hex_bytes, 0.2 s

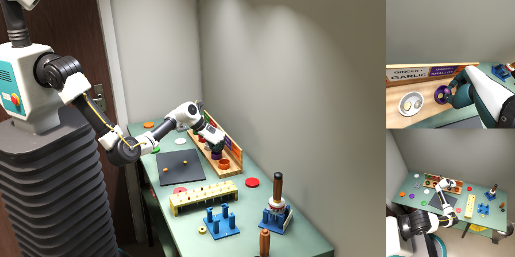R 55 812 1374, 6 98 19, 94 1 -34, 3, tips 15 32 124, 16 56 126, 7 45 63, -10 42 56, -22 41 51. Base. Camera 873, -3 46 89, 100 6 0

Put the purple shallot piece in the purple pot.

7FF80180C7F580D811FFF800800800800800800800800800800800800800800800800800800
